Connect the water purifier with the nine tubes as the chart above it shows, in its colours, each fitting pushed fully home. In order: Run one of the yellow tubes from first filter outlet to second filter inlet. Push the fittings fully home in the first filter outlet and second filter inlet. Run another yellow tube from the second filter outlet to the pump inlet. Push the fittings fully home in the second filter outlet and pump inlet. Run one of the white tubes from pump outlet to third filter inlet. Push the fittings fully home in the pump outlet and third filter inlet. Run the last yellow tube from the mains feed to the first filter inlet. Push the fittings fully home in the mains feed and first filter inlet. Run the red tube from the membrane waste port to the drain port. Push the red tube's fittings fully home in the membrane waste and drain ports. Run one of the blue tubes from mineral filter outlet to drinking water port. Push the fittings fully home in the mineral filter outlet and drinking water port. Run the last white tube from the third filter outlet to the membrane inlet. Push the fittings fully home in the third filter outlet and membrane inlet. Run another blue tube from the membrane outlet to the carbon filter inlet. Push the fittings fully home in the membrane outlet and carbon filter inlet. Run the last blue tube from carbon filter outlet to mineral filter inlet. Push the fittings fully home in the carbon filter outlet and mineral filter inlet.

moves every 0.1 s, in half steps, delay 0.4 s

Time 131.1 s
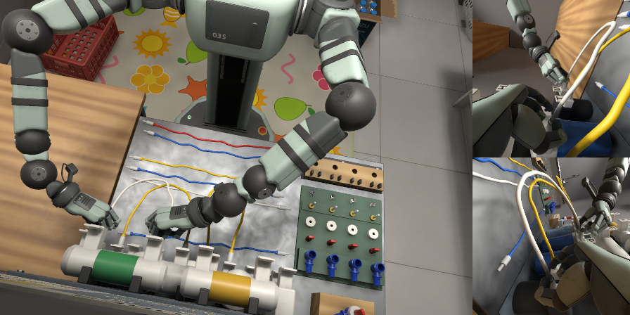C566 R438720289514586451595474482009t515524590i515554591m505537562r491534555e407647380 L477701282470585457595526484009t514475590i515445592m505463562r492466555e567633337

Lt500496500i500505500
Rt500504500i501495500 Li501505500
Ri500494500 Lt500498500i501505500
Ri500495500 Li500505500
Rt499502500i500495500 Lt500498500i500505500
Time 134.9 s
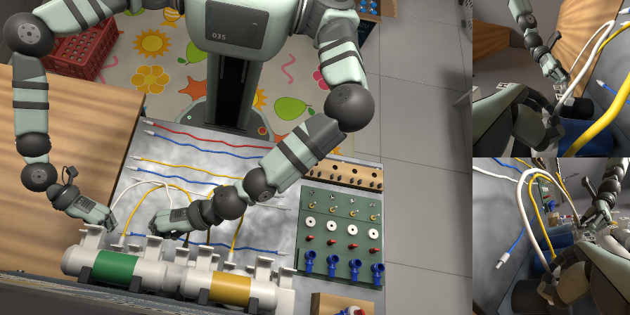C566 R438721288514585450595474482000t516530590i516545592m505538553r491536547e408648379 L477701281469584456595526484000t515470591i516455592m505462553r491464547e567633337

Rt501509494i502491493m500500502r500499502 Lt501490494i502509493m500500502r501501502
Rt500500498i500502497m500499504r500499504 Lt500500498i500498498m500500505r501502505
Rt499494500i499510499m500497507r500498508 Lt500506500i499490499m500501508r500501506
Rt499492501i498511500m500498507 L504500514t500508500i499490499m500501507r500500506
Rt500493501i499509501m500500505 Lt500508500i499491500r500501505
Rt500497500i499503500m500501503r500500502 Lt500503500i500497501r500501503
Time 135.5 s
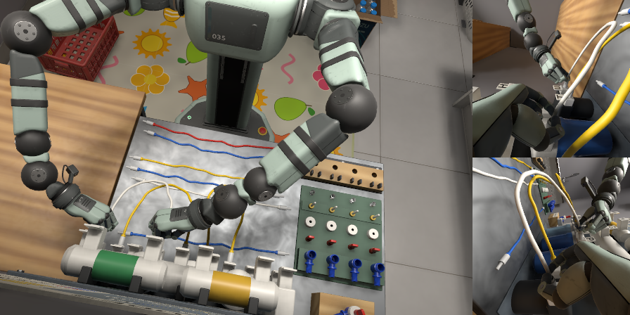C566 R438720288514585450595474482000t515530591i516545593m505538553r491536547e407648380 L477701281469584456595526484000t515470591i516455592m505462553r491464547e568633337

Lm500500501
Ri500499500 Li500501500
hold
Re519530479 Le479528495
L505498505
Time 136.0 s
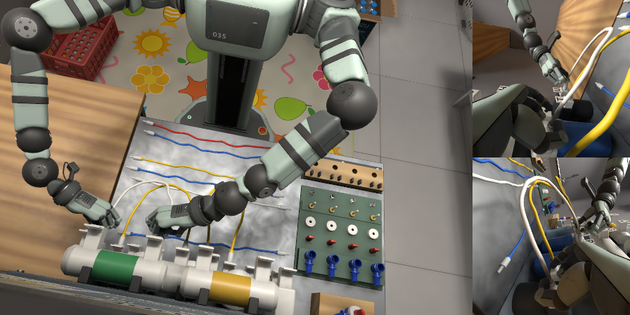C566 R439720290514585450595474482011t514523591i514556592m505536561r491534555e407648381 L477701283469584456595526484011t514478591i515444591m505464562r492466555e568633337

R500492512 L508490511
R499480518500504502500 L511480518500498500500
R499468535501512504500 L522468537500490498500
R502462550503522504500 L532460558501484496500
R505466558503528504500 L538466575501474496500e529464514
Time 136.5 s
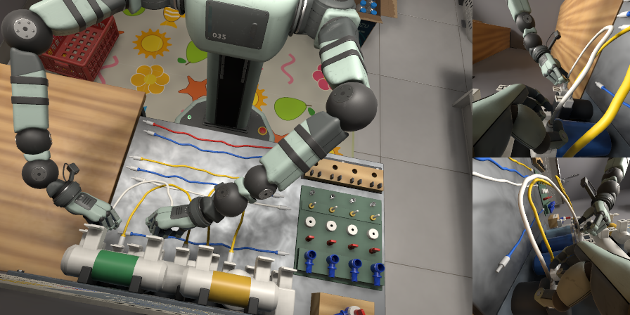C566 R439720290514585450595474482010t514523590i514556592m505536562r491534556e406649381 L477701282469585456595526484010t514477591i515445591m505464562r492466556e568633337

R510476559503534506500 L541476580501466494500
R513488557503536508500 L545488580501464494500
R513492555503536508500 L545492578501464494500
R513496557505536505500e493504517 L547498578501462492500
R515494556505536505500 L551500575503462491500
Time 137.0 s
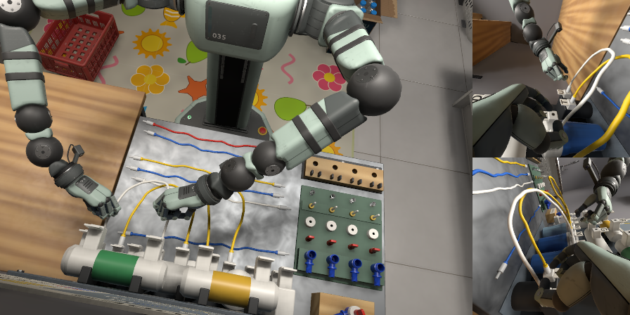C566 R438714297507586450593476472010t514523590i514555592m505536562r491534556e399642393 L482694291474585454597525492010t514477591i515445591m505464562r492466556e576621341

R515496556503534506500 L558506570503462491500
R515496554503534506500 L563512563503462493500
R515500556505536507500 L569522554503462493500
R515500554505536507500 L572526547503462491500e438490508
R515502554503536508500 L577532538503462491500e434500507
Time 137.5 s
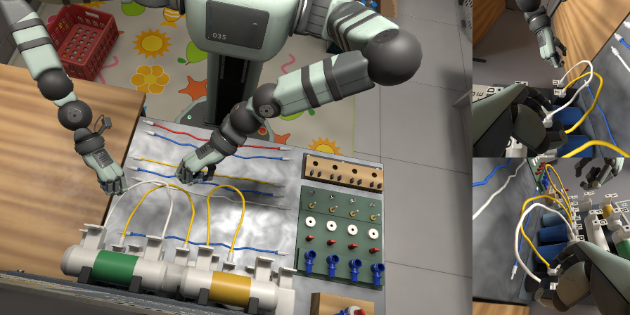C566 R441711312485588454578482440010t514523590i514555592m505536562r491534556e394641406 L495692312498587450594519528010t514477591i515445591m505464562r492466556e576608348

R513504557503536506500 L578536530503462491500e436510504
R512506553505534505500 L572536521501464492500e447520496
R514506548505530505500 L565532516501466494500e462528488
R517510546505526505500 L563534512501468494500e474532480
R516516538507526505500 L558534511501472494500
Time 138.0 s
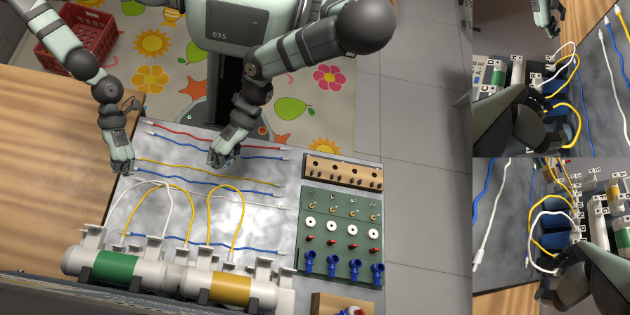C566 R444710326467587465556488418010t514523590i514555592m505536562r491534556e394639406 L514697325518587455581513558010t514477591i515445591m505464562r492466556e560600355

R515522532509528507500 L553532512501474496500
R513526532509530509500e667472380 L553532512501472496500
R510532539506532509500e679498404 L559538513501470494500
R507536545501534508500e675522429 L563544512501468494500
R507540543499536508500e647538454 L563554514501464494500
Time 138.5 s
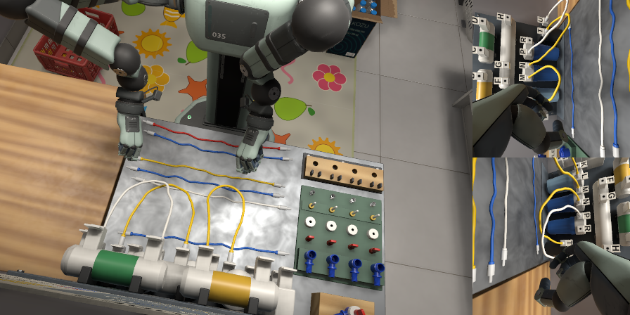C566 R447712338457587476536492407010t514523590i514555592m505536562r491534556e412624381 L530704327534586462563509577010t514477591i515445591m505464562r492466556e544604357

R506548538502536510500e601546474 L559562515501464494500
R505558530501536508500e567546485 L546574519501466492500
R504560524501534506500e549542492 L531580519501470494500
R503552518501524506500e536532496 L517570520499478496500
R503540516503514504500e518522499 L509550519500488498500
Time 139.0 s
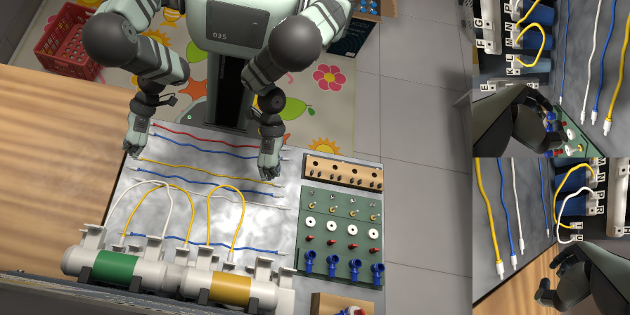C566 R448719345448585493508497400010t514523590i514555592m505536562r491534556e461624357 L548715328548584476538505593010t514477591i515445591m505464562r492466556e536615353

R502524514e498510498 L505528515
R502510510500504500500e488498498
Re479494497
R501502506500500500500 L499502506
hold
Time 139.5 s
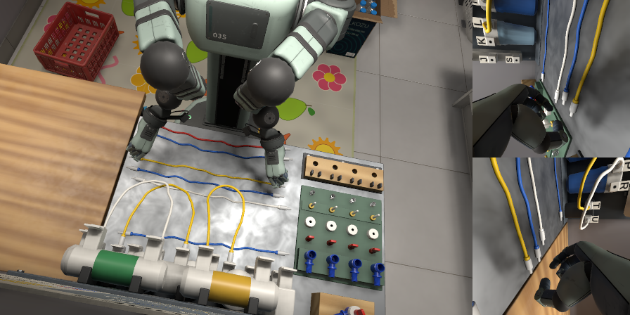C566 R448731349443582506485497401010t514523590i514555592m505536562r491534556e481635355 L555731331555582488516504599010t514477591i515445591m505464562r492466556e530635349

hold
hold
hold
R502502510
L501502508
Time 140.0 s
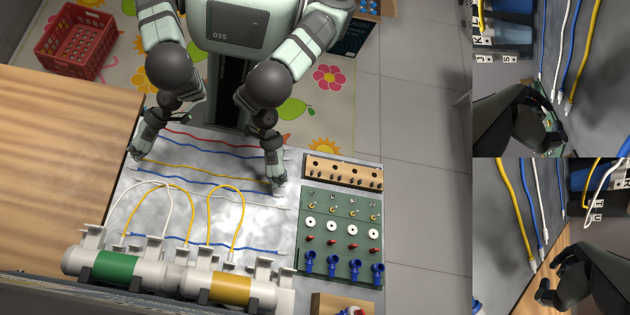C566 R448733350444582508483498401010t514523590i514555592m505536562r491534556e482636355 L556733332556582488516503599010t514477591i515445591m505464562r492466556e529636349

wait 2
R500514502 L498512502
R501524496 L496522499500500498500
R501534494498502502500 L495530495
R501536494 L497534496
R502534500 L500532502
R503524506 L501524508
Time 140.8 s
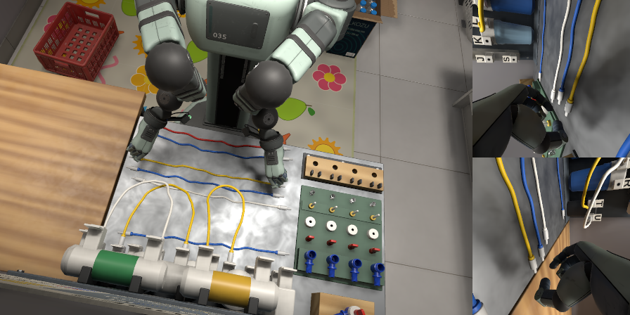C566 R448734349444582508483498401010t514523590i514555592m505536562r491534556e482636355 L555734331556582488516503599010t514477591i515445591m505464562r492466556e529637349

R504516510 L500516510500498500500
R502510510500502500500 L501510508
L501506508
R501504508
hold
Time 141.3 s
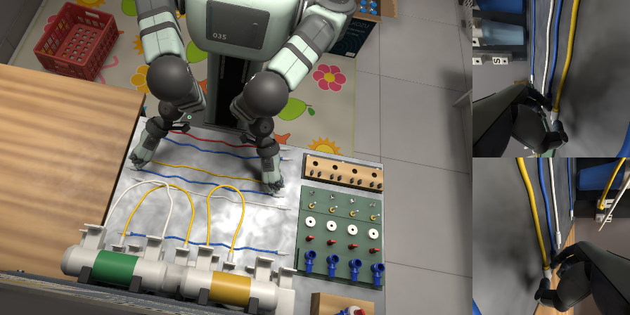C566 R448742347443582508483497402010t514523590i514555592m505536562r491534556e482644354 L555741330556582488516503599010t514477591i515445591m505464562r492466556e529644348

hold
R501504508t501503500i501496500 L501504506t500497500i500503500
R501506508t501504500i501495500 L503506506t500496500i500505500
hold
Rt500503500i500495500 Lt501497500i501505500
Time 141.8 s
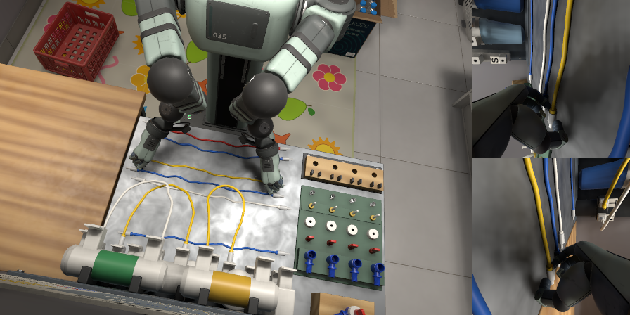C566 R448743348443582508482497402010t514523590i514555592m505536562r491534556e482645354 L555742330557582489515503599010t514477591i515445591m505464562r492466556e529645348

Ri500495500 Li501505500
Rt500502500 Lt501500500i500503500
Rt501500499i501498499 L501506506500498500500t501497498i501504498m500500499r500500499
Rt501507497i501493496m500500498r500500498 L501506508t502491495i502509494m500500497r500500497
Rt502512493i503488492m500500497 Lt502486493i503513492
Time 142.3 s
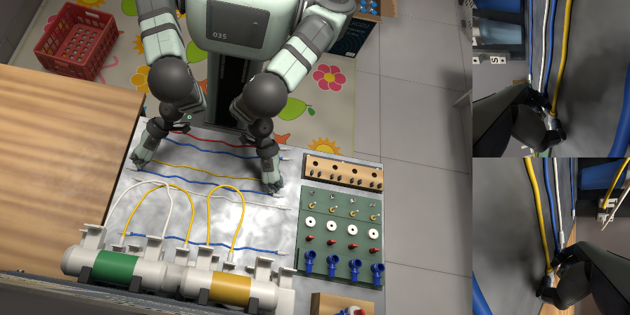C566 R448743348443582508482497402005t514527590i515551591m505536562r491534556e482645354 L555743330557582489515503599005t514473590i515449591m505464562r492466556e529645348

R501502508t502513493i503487492r500500497 L501502508m500500497
R501490508t502514493i503486493m500500497 L501490508t502485493i502514493m500500497r500500498
R501478508r500500498 L501476506i503514492r500500498e522472488
R501468506t501511495i502490495m500500497r500500498 L503466506t502489495i502510495m500500497r500500498e523464490
R501468506t501506497i501494497r500500498 L503468506t501494497i500506497r500500498e523462490
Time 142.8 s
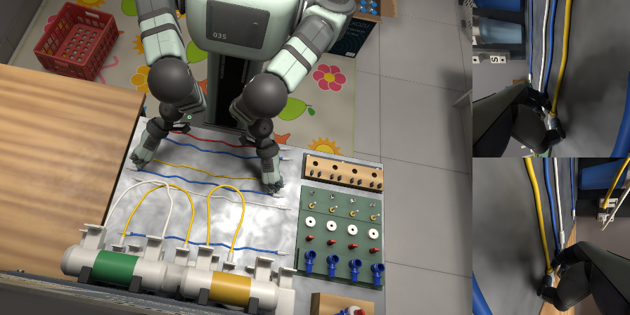C566 R448743348443582508482497402003t514528589i515549590m505536560r491534554e482645354 L555743330557582489515503599003t514472589i516451590m505463560r492466553e529645348

R499474508m500500497r500500498 L503474508m500500497r500500498e523468490
R499482508r500501498 L501482508r500499498e523480490
R501492506m500500498r500501498 L501492506r500499498
R501498506 Lm500499499
Rm500501499r500501498
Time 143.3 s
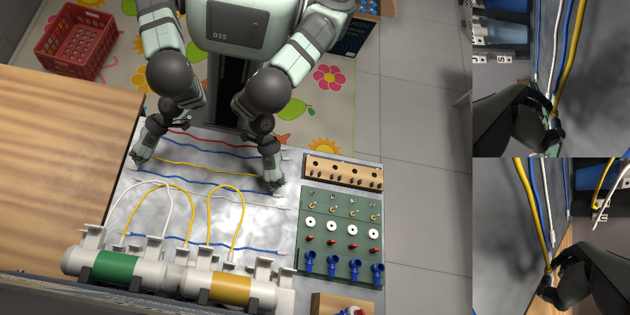C566 R448738347443582508482497402002t514528590i515549591m506536557r491534551e481639355 L555737330556582489515503599002t514472590i516452591m506463556r492466551e530639348

Lm500499499r500499499
R501500508 L501500506
R501492504498494500500 L501492504500506500500
R504482497498486498500 L500482500500514502500
R507466495499476496500 L497468494501524504500
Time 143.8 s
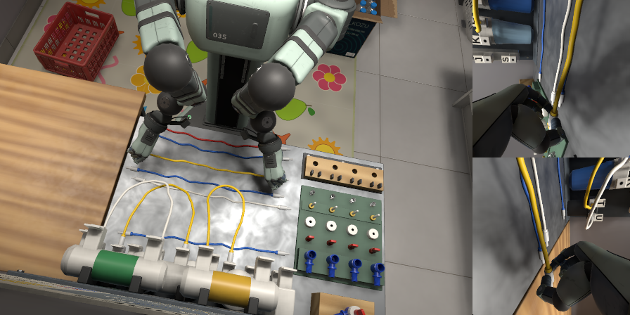C566 R448734348443582508482497402003t515527590i515548591m506537553r491535548e481636355 L555734330557582489515503599003t514473590i515452591m506463553r492465548e531636348

R515454490499470494500 L499458492501530506500
R526448488497466492500 L501454494501534508500
R539448488497464492500 L507454495501536508500
R551452492499464492500 L510460498501536508500
R560454492499464494500 L511464502499536508500t501493496i501507496e667434479
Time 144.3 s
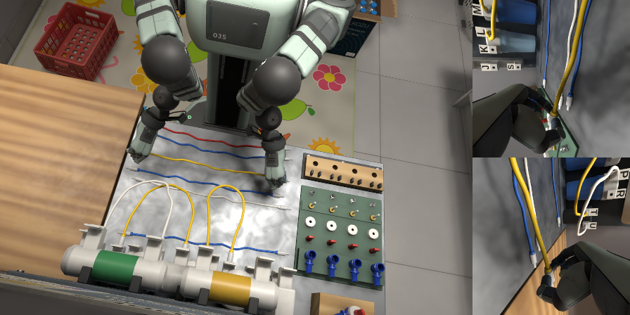C566 R449729345444583500495497400003t515528590i515548591m506537553r491536547e481632356 L554729327553583482527503596003t514473590i515452591m506462553r491464547e532632348

R558462497497470494500 L511472504499530508500t501493497i501506497e705448489
R551472500497476494500 L506478501497524507500e726474504
R547478503499478496500 L506484499499520504500t502491496i502508495e733506523
R549476500499478496500e407482511 L506480501499520504500t502489495i502510494e731538548
R557472499499476494500e403486514 L504474501499524504500t502487494i502512493e718562570
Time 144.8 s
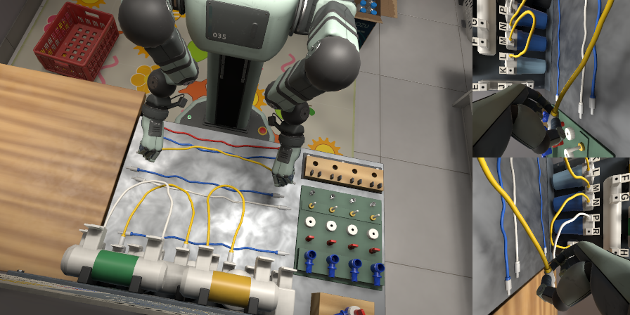C566 R460715339453586482527494404003t515528590i515548591m506537553r491536547e474613362 L556717323539586468556505582003t514473590i515452591m506462553r492464547e553615346

R561470498497474494500e406490517 L506474501499528504500t502486493i502513492e671570582
R568464495497470492500e404496521 L507476503501532506500t502486492
R577462490497468492500e399506516 L506474501501536508500t502485492i501515491
R584460480497464492500t500507497i501493496m500501499r500501500 L507474493499538508500i502515491
R585462472497462492500t500506498i501494497 L511476480499536506500
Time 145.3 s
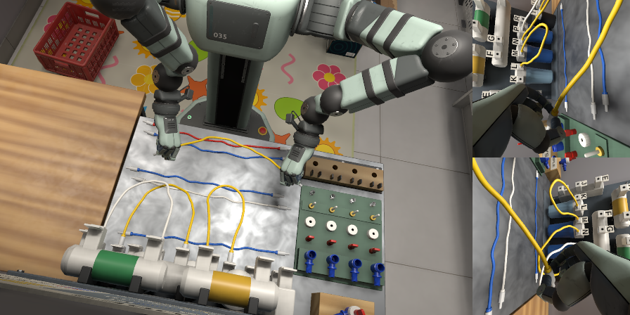C566 R473707335461588471546492412003t515528590i515548591m506537553r491536547e463604368 L559711320529587460571509570002t515472590i516452591m506462553r492464547e609615356

R585464462497462492500t501508497i502492496 L510482474499536506500
R584468456497464494500t502509496i502491495 L503486469499536506500
R581474452497464494500t502511495i502490494 L494492464501536506500
R581480449497462492500t502512494i502488493 L485498460501536508500
R576486443499462492500t502514493i501487492 L475506457499536508500
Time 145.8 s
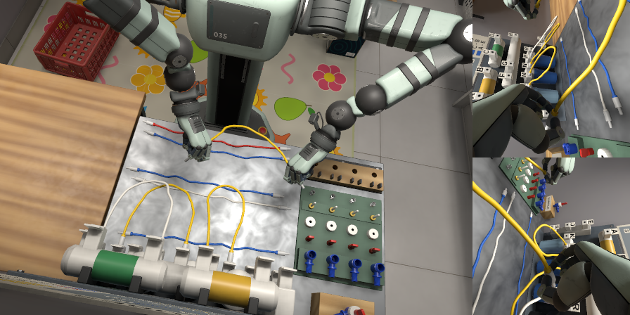C566 R493697328477588459570485430003t514528590i515548591m506538552r491536547e445601373 L559704317508588454589515543002t514471590i515452592m506462553r492464547e635631379

R571492438499462492500i502486491 L468512454499536508500
R571496438497462492500 L464514453499536508500
R571498436497462492500 L460518454499536508500
R562506433497468494500e541570451 L465524449499532506500
R545518430497476494500 L474532439501522504500
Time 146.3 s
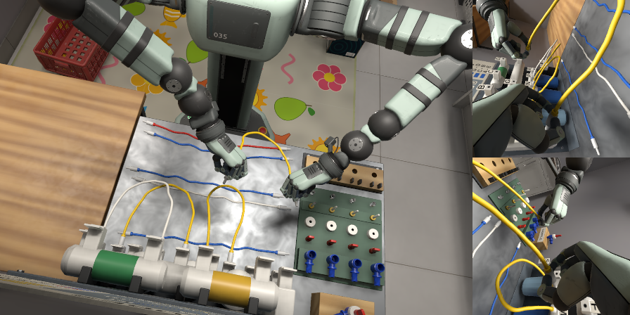C566 R514691313497588453588480457002t514528590i516548591m506538552r491537547e440608370 L555704306487588454597521512002t514471590i515452592m506462553r492464547e632629375

R524526437499486496500 L483532444500512502500
R509528452 L491530455
R500520476 L498518476498500500500
L501506494
R499500504t503512494i502488492 Lt503487494i503513492
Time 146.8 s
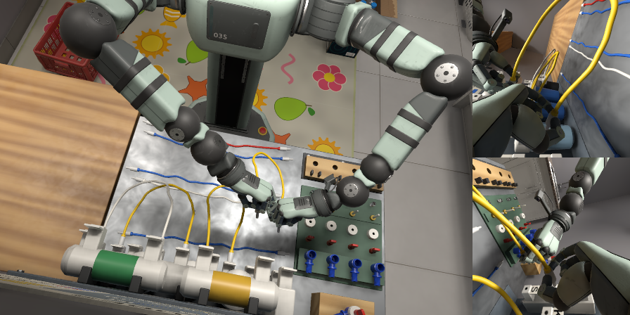C566 R530693293515587453595475484002t514528590i516548591m506538552r491537547e448620360 L546710290470587460595526485002t514471590i515452592m506462553r492464547e618631356

Rt502507497i500493496r500500499 Lt503492497i502509495r500499499
Rt502505498i501494497 L501500504t503494498i502507496
hold
hold
hold
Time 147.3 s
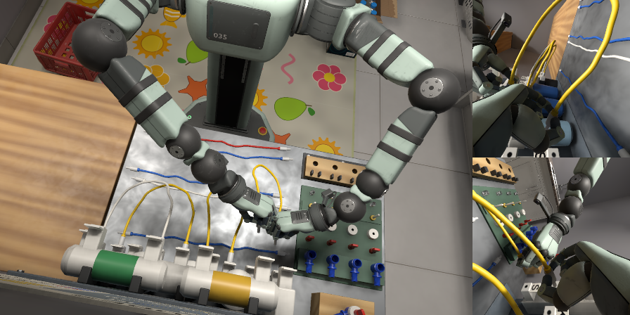C566 R531696288515587453596475485002t514528590i515548591m506538552r491537547e452626357 L545714285469586460595527484002t514472590i515452592m506462553r491464547e613635351

R495506497 L499504496
R493512483500502500500 L497510484
R491520469500504500500 L495518470502498500500
R490522461 L498522462
R490522461500502500500t502507497i501493496 L496520462
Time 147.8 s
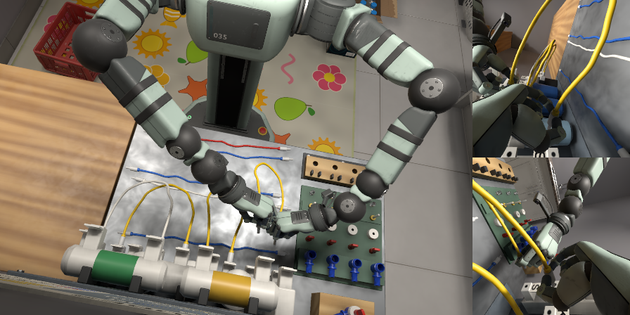C566 R531696288515587453595475484003t515528590i516548592m506538552r491537546e452626357 L545714285469586460595527484003t515472591i517452592m506462553r491463546e613635351

R490518463500504498500t502508496i501492495r500500501 L497516468500498498500t501491496i500509495
R492512473t502510496i501490494 L496508476t501492496i500508495
R493506481t502512495i502489493 L495502483i500507496
R494502489500500500500t501510495i502490494 L494500489
R495502495t501506498i501494497r500500499 L497498494t501492497
